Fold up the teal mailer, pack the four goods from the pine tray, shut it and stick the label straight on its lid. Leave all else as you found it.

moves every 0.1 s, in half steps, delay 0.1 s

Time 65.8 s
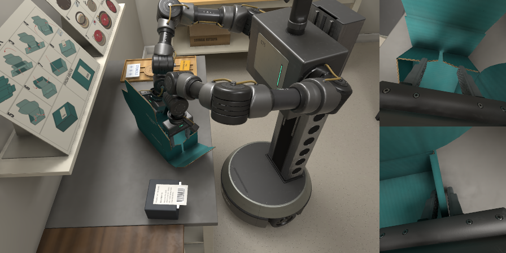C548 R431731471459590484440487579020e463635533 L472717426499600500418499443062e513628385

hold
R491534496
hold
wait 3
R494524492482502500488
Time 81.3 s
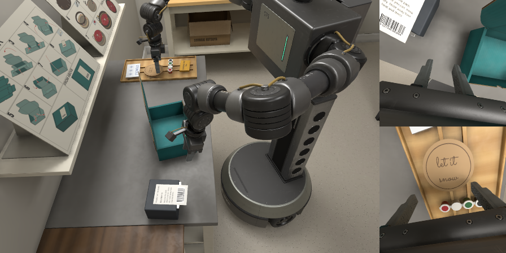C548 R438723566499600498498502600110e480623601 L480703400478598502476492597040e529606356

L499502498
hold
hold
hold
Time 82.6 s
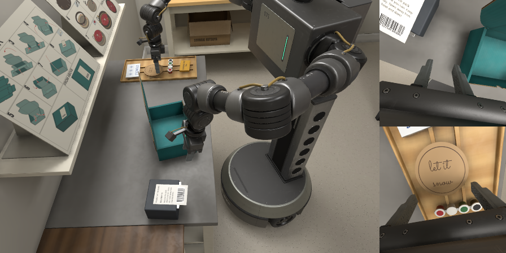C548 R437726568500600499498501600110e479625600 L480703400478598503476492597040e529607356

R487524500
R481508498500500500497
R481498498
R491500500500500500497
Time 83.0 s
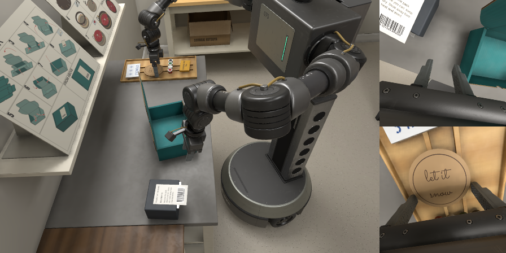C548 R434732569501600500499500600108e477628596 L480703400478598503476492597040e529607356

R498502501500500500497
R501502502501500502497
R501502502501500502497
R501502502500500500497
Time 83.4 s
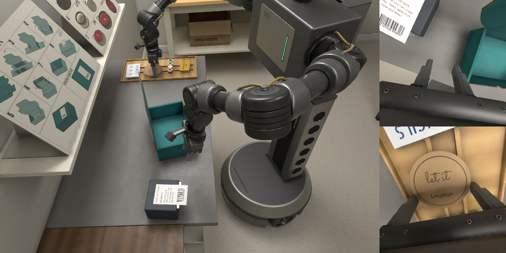C548 R433732568500600500498500600106e476628596 L480703400478598503476492597040e529607356

R500502500499500498497
hold
hold
R504474491
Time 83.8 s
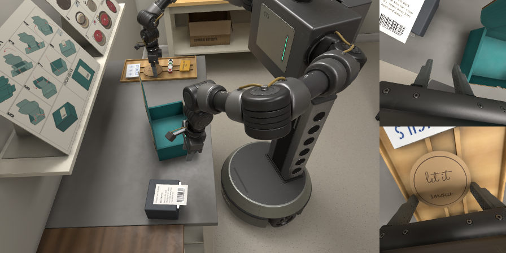C548 R433732569500600500498500600106e476628596 L480703400478598503476492597040e529607356

R508448476500498500500
R516440434501496502500e492462488
R527448394500492500500e477466464
R532456369500490500500e468472445
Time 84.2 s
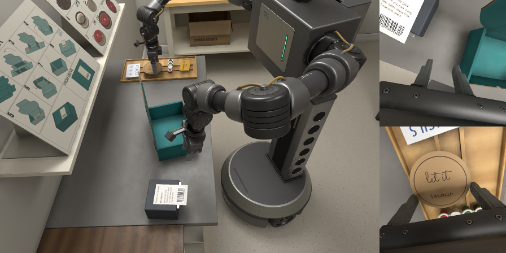C548 R435724563500600500497500600106e476624596 L479703400479598502476492597040e529607356

R532458365500490500500
R533458367500492500500
R535458366499492498500
R536464367499490498500
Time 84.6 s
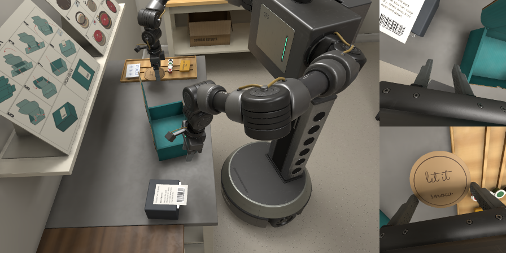C548 R441716537500600500491500600106e469619584 L479703400479598503476492597040e529607356

R540470366500490500500e467478400
R542480367500490500500
R546488365500488500500
R548494364499486498500
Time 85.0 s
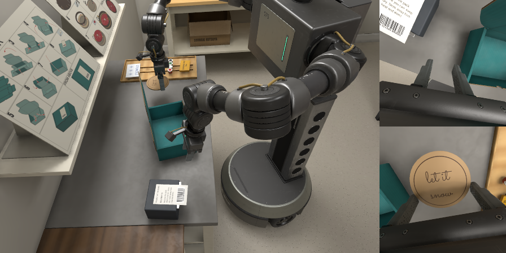C548 R450709508500600500484500599106e462615558 L479703400479598503476492597040e529607356

R548496366499486498500
R547502366e498504369
R543508364500494500500e506504367
R540512363
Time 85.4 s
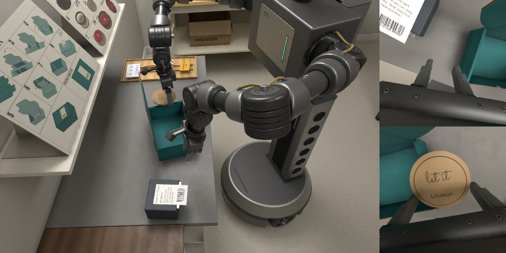C548 R459709481501600500476500597106e461616533 L479703400479598502476492597040e529607356

R538514371
R525510416498500501500
hold
R499500498
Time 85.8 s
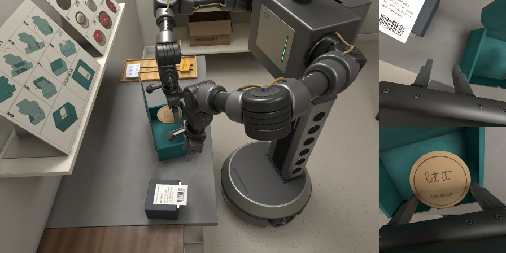C548 R465712460501600501475499597106e464618516 L480703400478598503476492597040e529607356

hold
hold
hold
hold
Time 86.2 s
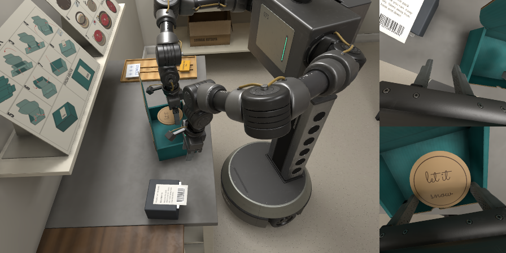C548 R465712460500600500475500597106e464619516 L479703400479598502476492597040e529607356

R499498498
hold
hold
hold
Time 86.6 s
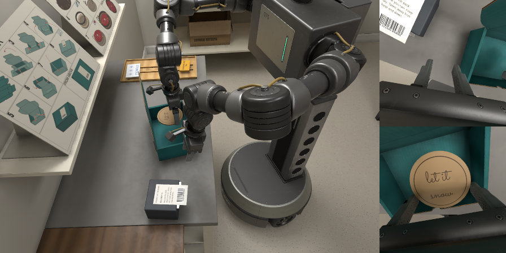C548 R465712460500600500475500597106e464619516 L479703400479598503476492597040e529607356

hold
R502536499
R500572500
R500596500
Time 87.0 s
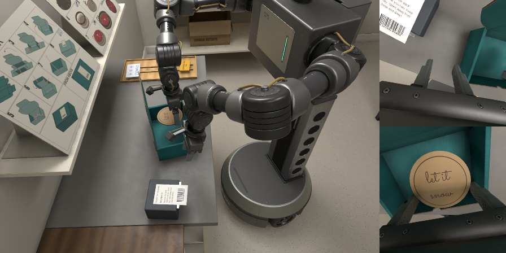C548 R465713459500600500475500597106e464620515 L480703400478598503476492597040e529607356

R497590499
R502572499
R502550499
R503526501
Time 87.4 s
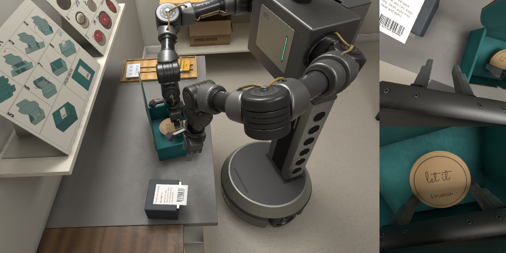C548 R465731459501600500475500597106e465632513 L479703400479598503476492597040e529607356

hold
hold
R500500500500502500504
hold
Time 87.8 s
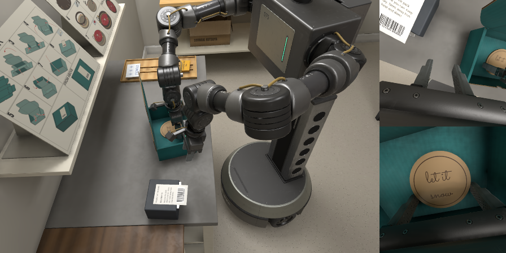C548 R465734459500600500475500597106e465635512 L480703400478598503476492597040e529607356

R501498502
R508492503
R513476504
R512440505e493454508
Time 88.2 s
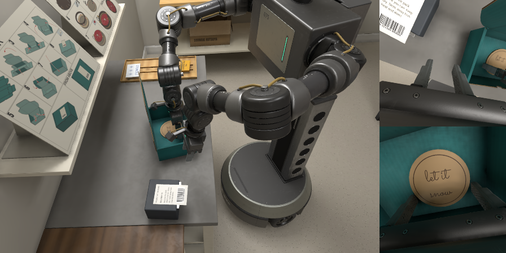C548 R466733460500600500476500597110e465635513 L479703400479598503476492597040e529607356

R505406509e492426515 Le500496500
R499390516e493420526
R494400528e492428538
R478432558
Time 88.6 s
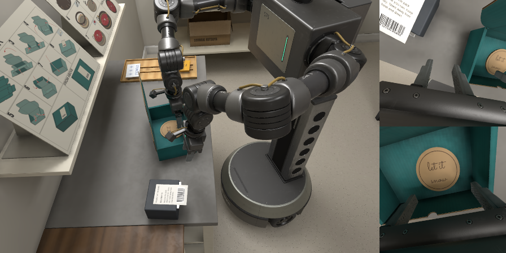C548 R467716462500600500476500597110e464623516 L480703400479598503476492597040e529606356

R464466588
R457488609
R457490609500504500481
R465492594498532501500
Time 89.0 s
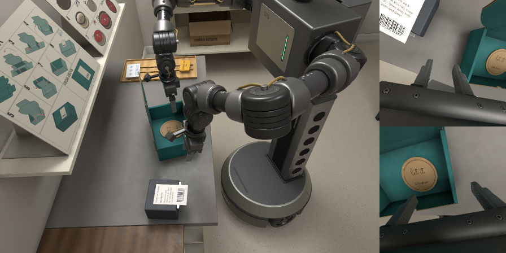C548 R459708482500600500477500597110e461615538 L479703400479598503476492597040e529606356

R475496571497564504461
R481500559497584504500
R480502557496588504460e505500563
R481502559495586503473e507496559
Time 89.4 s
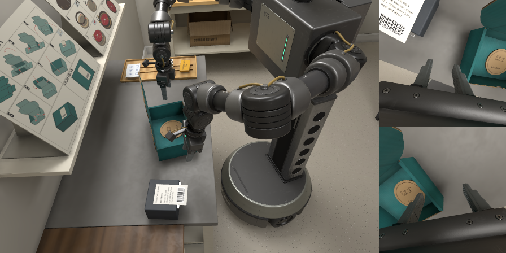C548 R454708495497600498526503597065e461617552 L480703400478598503476492597040e529606356

R482500561496586504468e508500561
R482500561496586504500e510504560 L501500502
R481500559496588504475
R481500559495588503500
